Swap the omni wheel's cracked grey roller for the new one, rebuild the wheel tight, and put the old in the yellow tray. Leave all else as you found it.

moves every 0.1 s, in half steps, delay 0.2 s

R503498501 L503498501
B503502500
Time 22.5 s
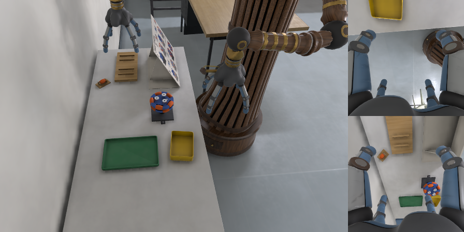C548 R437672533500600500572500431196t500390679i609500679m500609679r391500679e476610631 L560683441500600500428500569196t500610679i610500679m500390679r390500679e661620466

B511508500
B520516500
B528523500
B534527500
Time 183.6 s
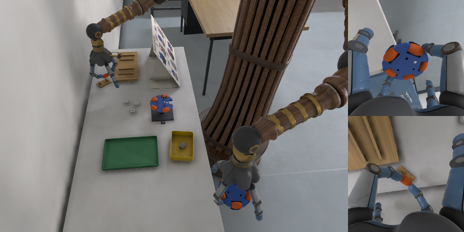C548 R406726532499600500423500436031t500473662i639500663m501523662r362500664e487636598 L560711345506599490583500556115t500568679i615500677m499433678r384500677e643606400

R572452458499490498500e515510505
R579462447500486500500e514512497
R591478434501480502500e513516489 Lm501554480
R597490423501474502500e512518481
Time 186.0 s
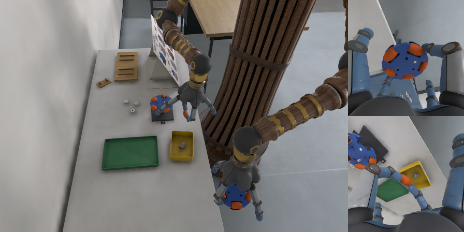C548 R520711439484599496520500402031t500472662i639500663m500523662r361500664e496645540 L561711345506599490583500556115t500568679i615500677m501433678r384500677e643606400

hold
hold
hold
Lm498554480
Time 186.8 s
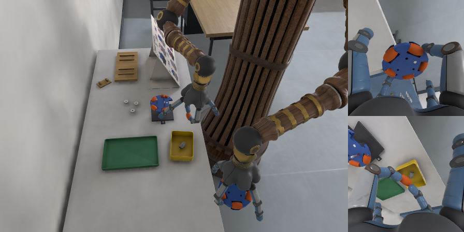C548 R523711437484599495523499403031t500472662i639500663m500523662r361500664e496645538 L561711345506599490583500556115t500568679i615500677m499433678r384500677e643606400

hold
B497498495
B489491481
Lm502554480 B479482464
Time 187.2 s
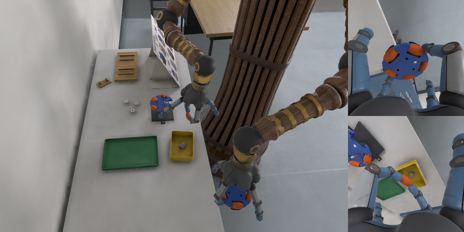C548 R522711437484599495522499402031t500472662i639500663m500523662r361500664e496644539 L560711345506599490583500555115t500568679i615500677m498433678r384500677e643606400

B471476453
B470475451
B476479460
R505500496 B486487476
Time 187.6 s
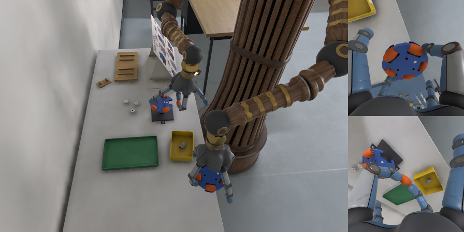C548 R506710467483599497509499400031t500472662i639500663m500523662r361500664e495645571 L532710371505599489590501544115t500568679i615500677m501433678r384500677e622606413

Lm498554480
hold
Rm501496498
R500496504501500502500
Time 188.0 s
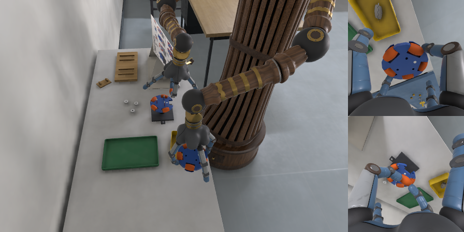C548 R503711476483599498505499400031t500472662i639500663m500523662r361500664e495644580 L524711379505599489592500540115t500568679i615500677m501433678r384500677e615606419

hold
hold
hold
hold
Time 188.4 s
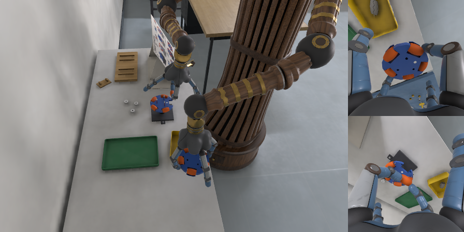C548 R503710476483598498505499400031t500473662i639500663m501523662r361500664e495644580 L524710379504599489592501540115t500568679i615500677m500433678r384500677e616606418

hold
hold
R501516497
R502534495
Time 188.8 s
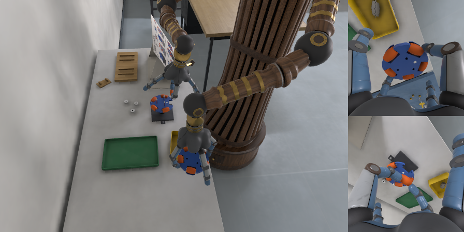C548 R503711476483598498505499400031t500473662i639500663m501523662r361500664e495644580 L524711378504599489592500540115t500568679i615500677m500433678r384500677e615606418

R503540497500500500500
R501538502
R501524502
hold
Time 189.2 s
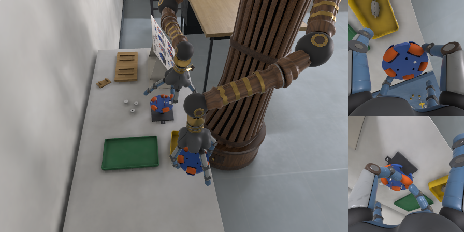C548 R503719475483599499505500400031t500473662i639500663m501523662r361500664e497646579 L524711379504599489592501540115t500568679i615500677m500433678r384500677e615606418

hold
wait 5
R500498504
R498498507t500503498m499495497
L501494504
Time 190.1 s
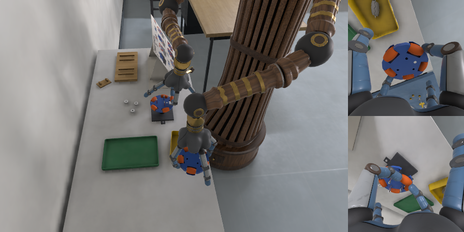C548 R503720474483598499505499400031t500473662i639500663m501523662r361500664e498646579 L524711379504599489592500540115t500568679i615500677m500433678r384500677e615606418

hold
hold
R500508504
R496518508500502500500
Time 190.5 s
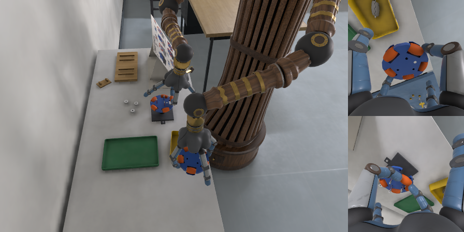C548 R503720475483598498505499400031t500473662i639500663m500523662r361500664e498646579 L524711379504599489592501540115t500568679i615500677m500433678r384500677e615606418

R497522510500504500500
R498520507
R501518504
R501516502498500501500
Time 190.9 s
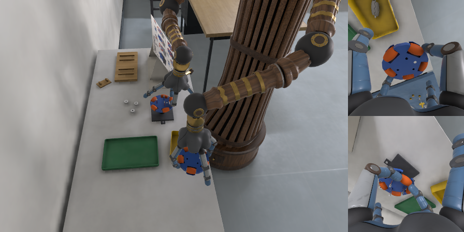C548 R502724476483599499503500400031t500473662i639500663m500523662r361500664e499648580 L524711379504599489592500540115t500568679i615500677m500433678r384500677e615606418

hold
Rt500501502m501493496
R499510503
hold
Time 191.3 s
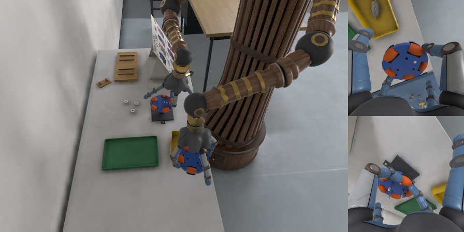C548 R502726476482598499503499400031t500474659i639500663m500524663r361500664e500648580 L525710379504599489592501540115t500568679i615500677m500433678r384500677e615606418

hold
R501506504
R501504504t500500503m500492495
R501504504
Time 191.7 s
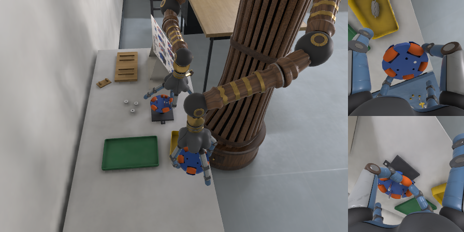C548 R502726476482598499503500400031t500474659i639500663m500524663r361500664e500648580 L524711379504599489592501540115t500568679i615500677m500433678r384500677e615606418

R503504503
hold
R501506504
R500506504
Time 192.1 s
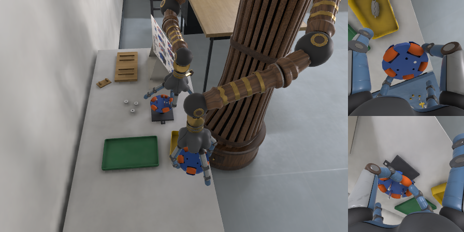C548 R502725476482598499503499400030t500474661i639500663m500524662r361500664e500648580 L524711379504599489592501540115t500568679i615500677m500433678r384500677e615606418

R499506503
R497506503e494494496
R495506504
hold
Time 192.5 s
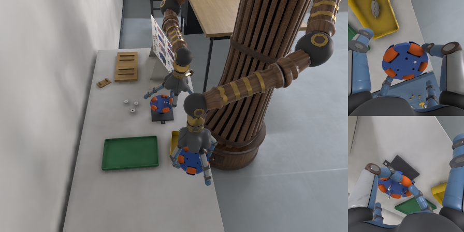C548 R502725476483598499503499400030t500474661i639500663m500523662r361500664e499647580 L524711379504599489592501540115t500568679i615500677m500433678r384500677e615606418

R497508503
hold
R500510504
hold
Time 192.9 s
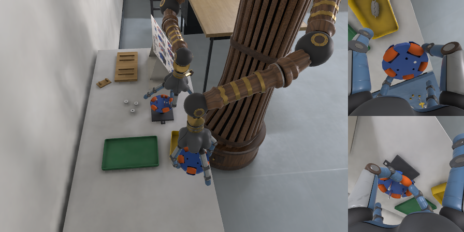C548 R502725476483598499503499400030t500474661i639500663m500524662r361500664e499647580 L524711379504599489592501540115t500568679i615500677m500433678r384500677e615606418

R500512504
hold
Rm501492496
Rt500502499m500494497
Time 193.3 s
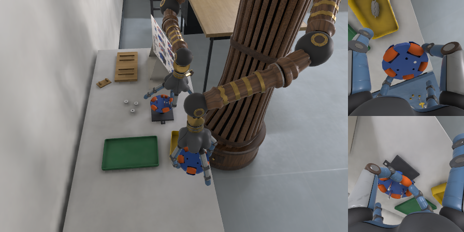C548 R502726476482598499503499400031t500473662i639500663m500523662r361500664e499648580 L524711379504599489592501540115t500568679i615500677m500433678r384500677e615606418

Rt500503499i499500501m500493497r501500501
Rm500494497
Rt500501500i499500500m500498499r501500500
Rt500499500i500500499m500500499r500500499
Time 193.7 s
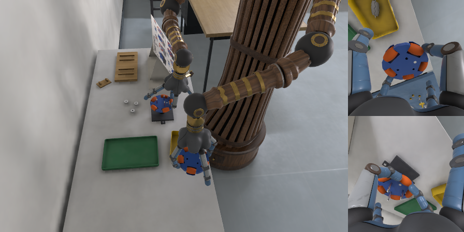C548 R502727476483598498503499400031t500473663i638500664m501523662r362500664e499648580 L524711379504599489592501540115t500568679i615500677m500433678r384500677e615606418

Rt500498500i501500499m500501499r499500499
Rt500497500m500501499
Rt500496500m499502499
Rm499503500
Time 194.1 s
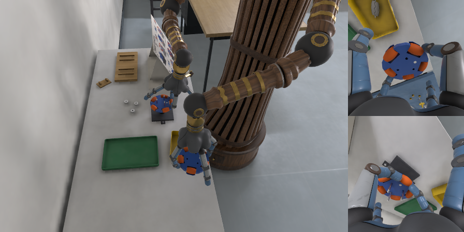C548 R502727476483598498503499400033t500471663i638500663m501524662r362500663e499648581 L524711379504599489592500540115t500568679i615500677m500433678r384500677e615606418

hold
Ri502500499m500503501r498500499
Rt500501500i504500497m500503501r496500497
Ri505500496r495500496
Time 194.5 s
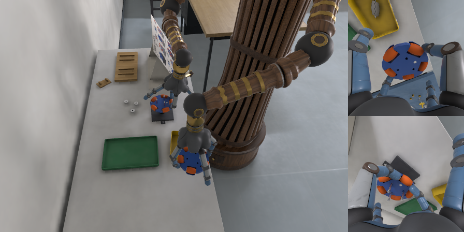C548 R502727476483598498503499400039t500468663i639500663m501527661r361500663e499648581 L524711379504599489592501540115t500568679i615500677m500433678r384500677e615606418

Ri504500496m499502501r496500496
Ri503500497r497500497
R501496502i502500498r498500498
R501484502
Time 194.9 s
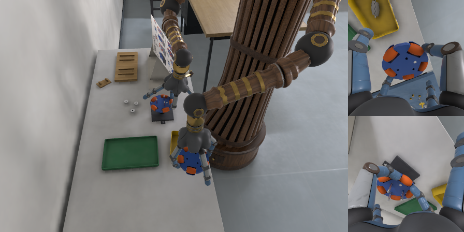C548 R502727476483598498503499400041t500469663i644500659m500530662r356500659e499648581 L524711379504599489592500540115t500568679i615500677m500433678r384500677e615606418

R501470502
R501466504m500501500
R501468504
R501480502
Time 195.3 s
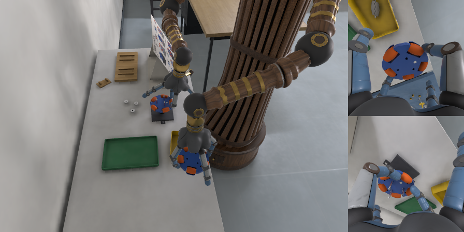C548 R502723476482598498503499400041t500469663i645500658m500530663r355500658e498647581 L524711379504599489592500540115t500568679i615500677m500433678r384500677e615606418

hold
hold
hold
hold
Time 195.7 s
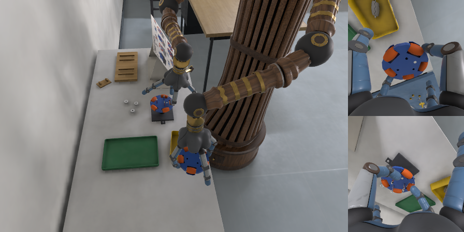C548 R502720476483598498503499400042t500469663i645500658m500531663r355500658e498647581 L524711379504599489592500540115t500568679i615500677m500433678r384500677e615606418

R501480504
R498460505 L500494506
R470446511501500497500 L497494516
R439442518502498495500e459470511 L492496531
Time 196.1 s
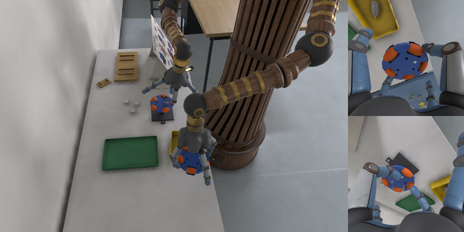C548 R502715476483598498503499400042t500469663i645500658m500531663r355500658e497646581 L524711379504599489592501540115t500568679i615500677m500433678r384500677e615606418

R411450531502498493500e454466526 L484496549
R398462540501498491500e459468534 L476496567
R392474548501500491500e465472538 L471494583
R392480553500502494500e468474540 L467494595
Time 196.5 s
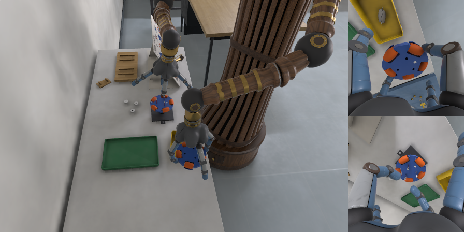C548 R484705482488599499505500400042t500469663i645500658m500531663r355500658e488640588 L521711389504599489592501540115t500568679i615500677m500433678r384500677e615607419

R395486556502502493500e472474538 L465494601
R397488557502500493500e474472533 L464494603
R410492557500500494500e480478533 L463496601
R426498559500500496500e485484533 L464498603
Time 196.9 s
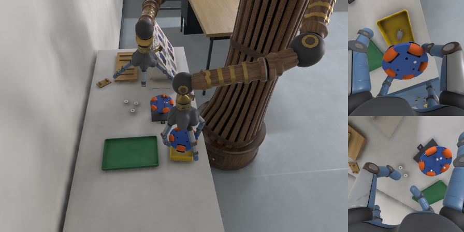C548 R463702493493600499504500400042t500469663i645500658m500531663r355500658e484636596 L514710408504599488592501540115t500568679i615500677m500433678r384500677e612609421

R440504563501502497500e492490535 L465496602
R448508566e497492537 L465496602502500499500
R450508567500500500500 L465496602
R450508567501500497500 L465496602
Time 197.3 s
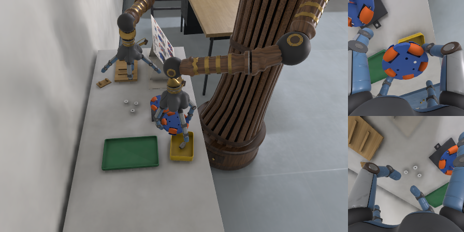C548 R446703508497600500504500400042t500469663i645500658m500531663r355500658e481632608 L504711433505599489592500540115t500568679i615500677m500433678r384500677e601611428

R452510567 L465496602e445504542
R452510565 L467496600e443500542
R452510565500502500500 L468494593e446502544
R452510567 L472496585e450504544
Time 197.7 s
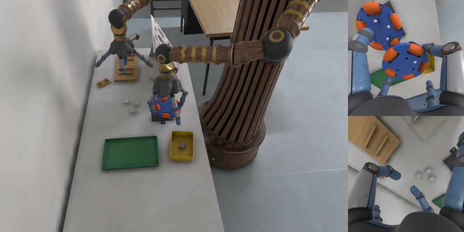C548 R434706523498600500504500400042t500469663i645500658m500531663r355500658e482631617 L496711456505599489591500540115t500568679i615500677m500433678r384500677e590613437

R452508565501500497500 L477496570e459502539
R453506562 L483496553
R463504550 L490504531
R475504537500502500500 L499510513
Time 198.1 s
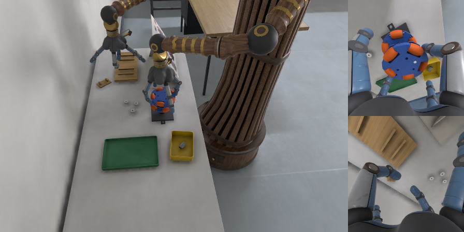C548 R422708538500600500504500400042t500469663i645500658m500531663r355500658e482629624 L490711472505599489592500540115t500568679i615500677m500433678r384500677e582614445

R488500519 L503506503
L504500500
hold
hold
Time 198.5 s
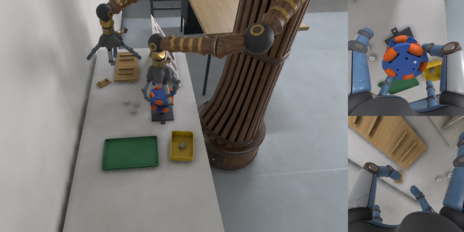C548 R419709543501600500503500400042t500469663i645500658m500531663r355500658e482628626 L489713474505599489592500540115t500568679i615500677m500433678r384500677e581615447

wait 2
R504498500
R506496498
R506496498
hold
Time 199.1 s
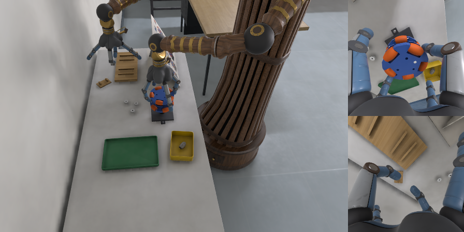C548 R419709543500600500503500400042t500469663i645500658m500531663r355500658e482628626 L489713474505599489592500540115t500568679i615500677m500433678r384500677e581615447

hold
Rt500497503i499500501m500503503r501500501
Rt500480513i491500508m500520513r509500508
Rt500455518i478500515m500548519r522500515
Rt500435513i469500518m500567513r531500518
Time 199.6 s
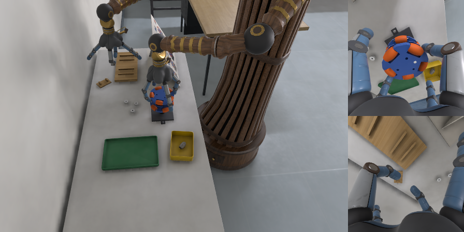C548 R419709542500600500503500400053t500463668i644500660m500536667r356500660e482628626 L489713474505599489592500540115t500568679i615500677m500433678r384500677e581615447

Rt500448504i473500514m500553504r527500514
Rt500466497m500535497
Rm500515497
hold
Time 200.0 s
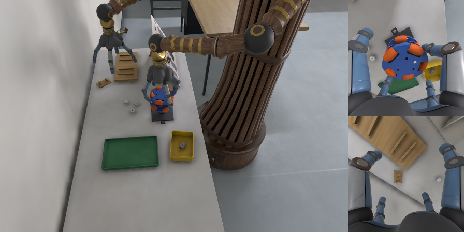C548 R419709542500600500503500400180t500400681i614500677m500599681r386500677e482628626 L489713474505599489592500540115t500568679i615500677m500433678r384500677e581615447

Rt500498499
Rt500499500
Rt500510500i494500500m500496500r506500500 L503496501498500501500
R502500499t500513500i489500500m500490500r511500500 L501496502496500500500
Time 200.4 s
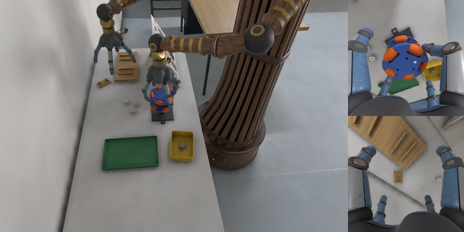C548 R419709542500600500503500400196t500390679i610500679m500609679r390500679e482628626 L489713474505599489592500540115t500568679i615500677m500433678r384500677e581615447

Rt500511500i489500500m500489500r511500500 L501498502493500498500
Rt500507499i489500499m500490499r511500499 L503502501493502498500
Rt500505500i489500500m500490499r511500500 L503504501
Rt500504500i489500500m500490500r511500500 L503504501
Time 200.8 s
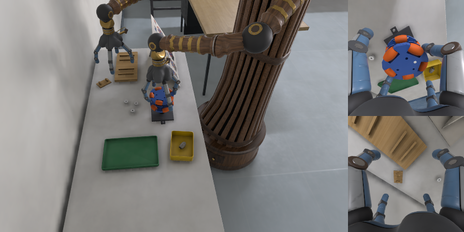C548 R419709542500600500503500400173t500404679i597500679m500597679r403500679e482628626 L489714474506599485592501540115t500568679i615500677m500433678r384500677e579614449

Rt500505500i488500500m500488500r512500500 L504502500
Rt500507500i488500500m500488500r511500500
Rt500508500i488500500m500489500r511500500
Rt500508500i488500500m500488500r512500500
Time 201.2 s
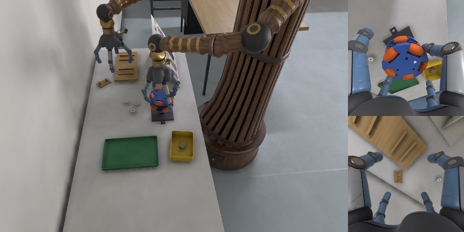C548 R419709542500600500503500400152t500411679i582500679m500583679r417500679e482628626 L489715474506599485592501539115t500568679i615500677m500433678r384500677e579615449

Rt500508500i488500500m500488500r512500500
Rt500509500i488500500m500488500r512500500 L502498499
Rt500509500i488500500m500488500r512500500 L502502499
Rt500509500i488500500m500488500r512500500 L504504500
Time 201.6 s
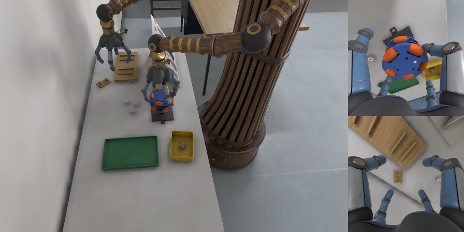C548 R419709542500600500503500400128t500422679i568500679m500569679r431500679e482628626 L489715474506599485592501539115t500568679i615500677m500433678r384500677e579615449

Rt500510500i488500500m500488500r512500500 L504504500
Rt500512500i488500500m500488500r512500500 L504504499
Rt500512500i488500500m500488500r513500500
Rt500512500i488500500m500488500r513500500
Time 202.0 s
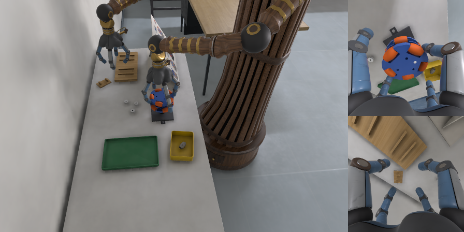C548 R419709542500600500503500400104t500433679i556500679m500557679r444500679e482628626 L489716474506599485592501539115t500568679i615500677m500433678r384500677e579615450

Rt500512500i487500500m500487500r513500500
Rt500512500i487500500m500487500r513500500
Rt500512500i487500500m500487500r513500500
Rt500512500i487500500m500487500r513500500 L501502497
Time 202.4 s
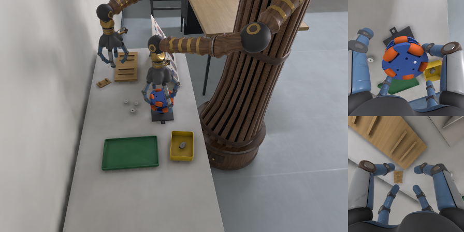C548 R419709542500600500503500400070t500450679i539500679m500540679r461500679e482628625 L489716474506599485592500539115t500568679i615500677m500433678r384500677e579615450

Rt500512500i494500500m500494500r506500500
Rt500512500i494500499m500494499r506500499 L505502496
Rt500512500m500496499
Rt500506497i487500495m500487495r513500495 L508504497
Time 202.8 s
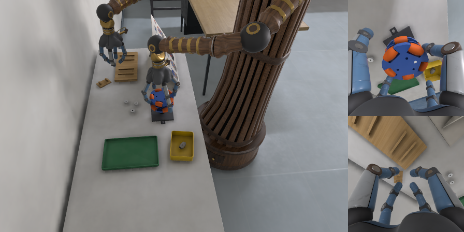C548 R419709542500600500503500400046t500464679i529500679m500530679r471500680e482628625 L489716474506599485592500539115t500568679i615500677m500433678r384500677e578615450

Rt500501500i499500500m500498500r501500500 L506502500498500501500
Rt500503499i497500499m500497499r503500499 L507502502
Rt500514495i486500492m500486492r515500492 L505504502
Rt500502500i503500501m500503501r497500501 L503502503
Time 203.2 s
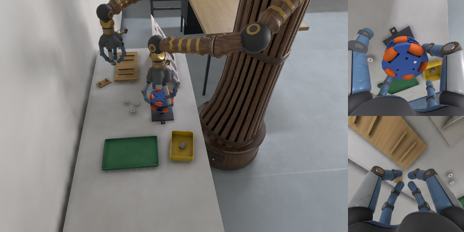C548 R419709542500600500503500400032t500472678i522500678m500523678r477500678e482628625 L489716474506599484592501540115t500568679i615500677m501433678r384500677e579616450

Rt500498502 L501502502
hold
L502502499
L501502497
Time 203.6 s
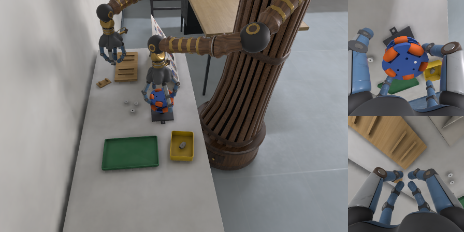C548 R419709542500600500503500400030t500475678i524500678m500524678r476500678e482628625 L489716474506599484592500540115t500568679i615500677m500433678r384500677e578616451

L503502497
L504502499
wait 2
L503502497
L500502496
L502502495
L507502495
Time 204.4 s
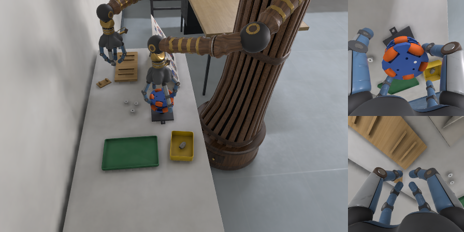C548 R419709542500600500503500400032t500474679i525500678m500525678r475500678e482628625 L489716474506599485592500540115t500568679i615500677m500433678r384500677e578616451

L508502497e498498501
L508502499e496496501
L507502502e495500504
L506502504e495502508
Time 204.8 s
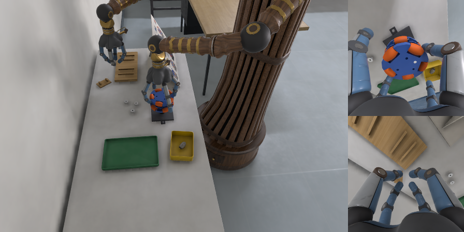C548 R419709542500600500503500400032t500474679i525500678m500525678r475500678e482628625 L489716474506599484592501540115t500568679i615500677m501433678r384500677e579615450

L504502505e492502512
L501502504e490502512
L501502502e491500510
L499502498e490498508
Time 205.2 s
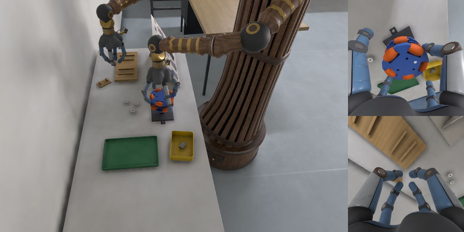C548 R419709542500600500503500400032t500474679i525500678m500525678r475500678e482628625 L489716474506599484592501540115t500568679i615500677m499433678r384500677e578615450

L500502496
L502502495
L503502497
L504502500
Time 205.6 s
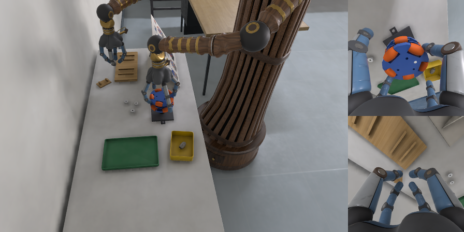C548 R419709542500600500503500400032t500474679i525500678m500525678r475500678e482628625 L489716474507599485592500540115t500568679i615500677m500434678r384500677e578615451

hold
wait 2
L503502497
L500502496
L504502494
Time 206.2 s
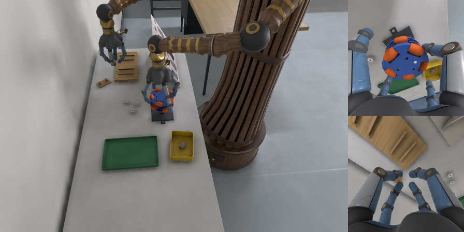C548 R419709542500600500503500400032t500474679i525500678m500525678r475500678e482628625 L489716474506599485592500540115t500568679i615500677m500434678r384500677e578615450

L506502493
L509502497
L511502500
L510502503
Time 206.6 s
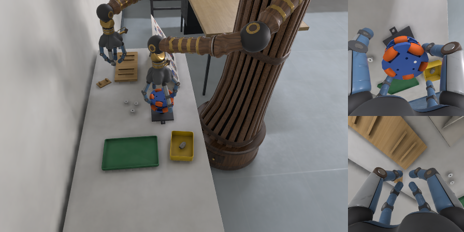C548 R419709543500600500503500400032t500474679i525500678m500525678r475500678e482628625 L489716474506599485592501540115t500568679i615500677m501433678r384500677e579615450

L507502506
L504502505
L500502504
L499502503
